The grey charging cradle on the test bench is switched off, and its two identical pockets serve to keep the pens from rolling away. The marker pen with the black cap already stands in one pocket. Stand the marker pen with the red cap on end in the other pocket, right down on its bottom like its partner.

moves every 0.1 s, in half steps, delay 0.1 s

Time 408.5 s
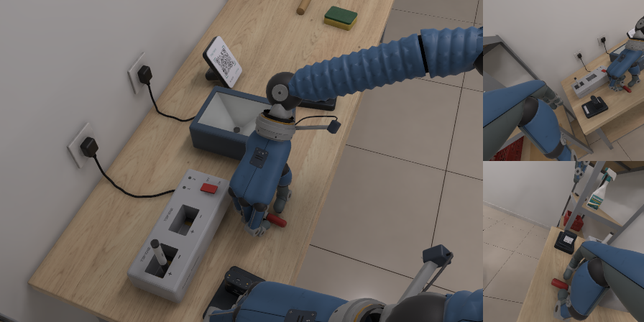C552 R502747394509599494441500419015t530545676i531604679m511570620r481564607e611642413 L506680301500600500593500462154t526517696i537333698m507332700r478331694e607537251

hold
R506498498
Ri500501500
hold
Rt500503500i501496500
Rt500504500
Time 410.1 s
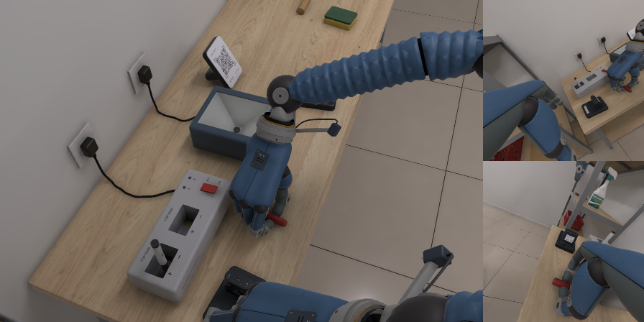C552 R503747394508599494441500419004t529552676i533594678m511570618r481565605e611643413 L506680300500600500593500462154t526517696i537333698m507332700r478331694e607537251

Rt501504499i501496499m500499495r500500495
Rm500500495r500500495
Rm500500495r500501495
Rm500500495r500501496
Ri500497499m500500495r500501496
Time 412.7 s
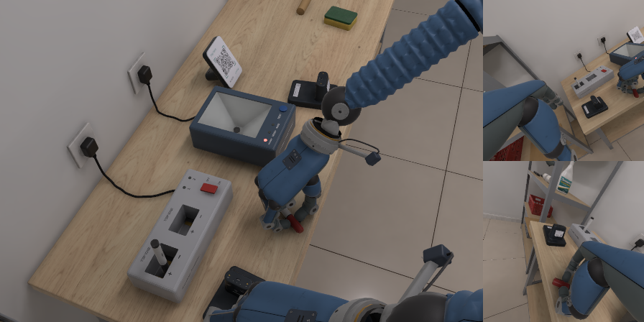C552 R514747393504599491410500456003t529553676i532593679m511572601r481568590e626617430 L506680301500600500593500462154t526517696i537333698m507332700r478331694e607537251

Rt500498500i500502500
Rt500497500i499504500
Rt500496500i499505500
Rt500493500i498509500m500498508r500498507
Rt501493501i499509500m500499509r500496510
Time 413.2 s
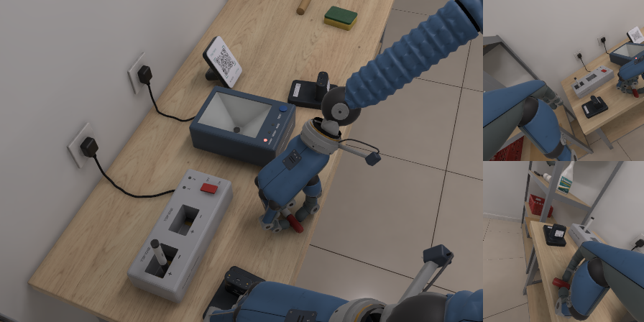C552 R514747393504599491410500456008t529550676i532597678m511572601r481568590e626617430 L506680300500600500593500462154t526517696i537333698m507332700r478331694e607537251

Rt501494501i499507500m500501511r500496511
Rt500496500i499504500m500500510r500499509
Ri500502500m500499508r500500506
Rt500499500i500501500m500499505
R502496496t500504500r500500502
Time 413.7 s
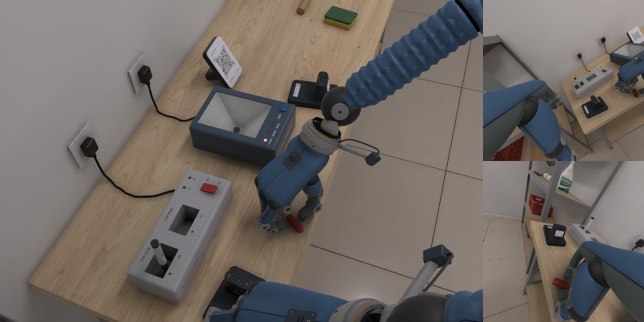C552 R514747393504599491410500456019t529543676i531606678m511570617r481564605e626617430 L506680300500600500593500462154t526517696i537333698m507332700r478331694e607537251

Rt500507499i500498499m500500499r500500499
R500494497t500507499i500496499m500499495r500500495
R496492508
R488490520i500498500m500500495r500500495
R480490533t500498501i500500501m500501505r500500505
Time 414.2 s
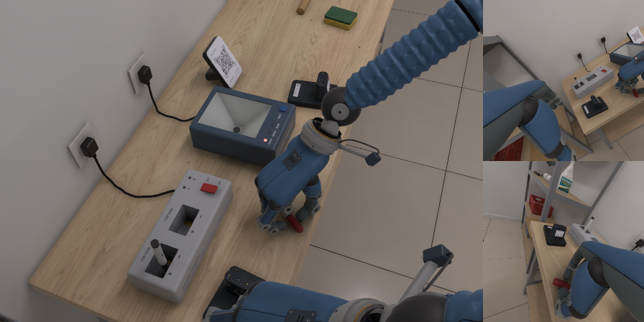C552 R514747393504599491410500456010t530550675i531603677m511569614r481564602e626617430 L506680300500600500593500462154t526517696i537333698m507332700r478331694e607537251

R475494543t500497501i500500501r500500505
R472496548i500501501r500500505
R474500548i500500501
R475502540
R482504532i500499500
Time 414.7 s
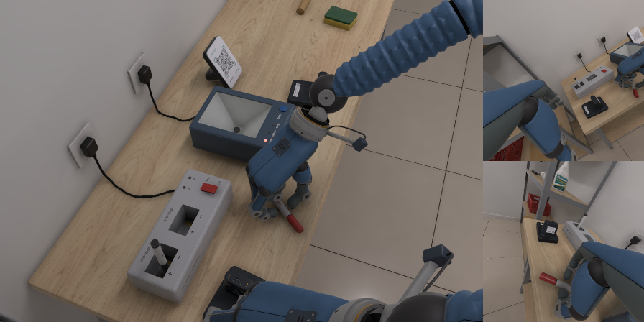C552 R509747402505599490410500456013t529548676i531603679m511570619r481564606e625623430 L506680301500600500593500462154t526517696i537333698m507332700r478331694e607537251

R488502517
hold
hold
hold
Rt500504500i500496500
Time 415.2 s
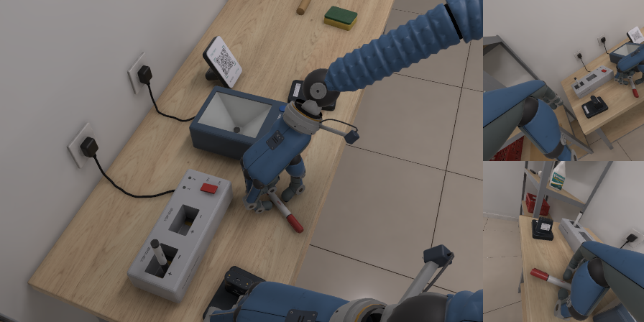C552 R506747407504599490410500456013t530547676i532602678m511570619r481564606e624627430 L506680300500600500593500462154t526517696i537333698m507332700r478331694e607537251

Rt500505500
Ri500496500
Rt500503500i501496501
Ri501496501
Rt500502500i501496500
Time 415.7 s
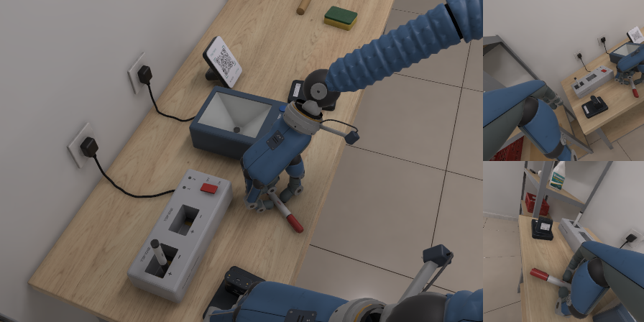C552 R506747407504599491410499456006t530552676i532597678m511570619r481564606e625627430 L506680301500600500593500462154t526517696i537333698m507332700r478331694e607537251

Rt500503500i500495500
Rt500504500i500495500
Rt500499500i499500500
Rt500501499i500499499m500500498r500501499
Rt500503498i500498498m500499495r500500495
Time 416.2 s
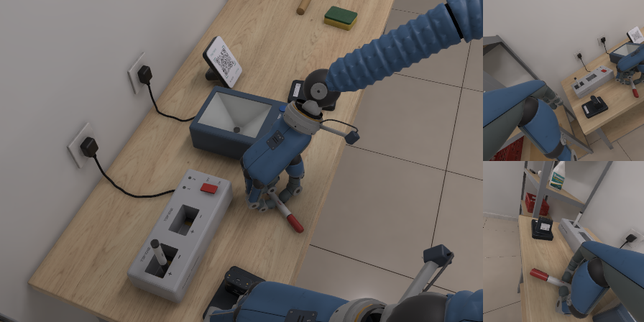C552 R506747407504599491410499456001t529554676i533593679m511570619r481564606e625627430 L506680300500600500593500462154t526517696i537333698m507332700r478331694e607537251

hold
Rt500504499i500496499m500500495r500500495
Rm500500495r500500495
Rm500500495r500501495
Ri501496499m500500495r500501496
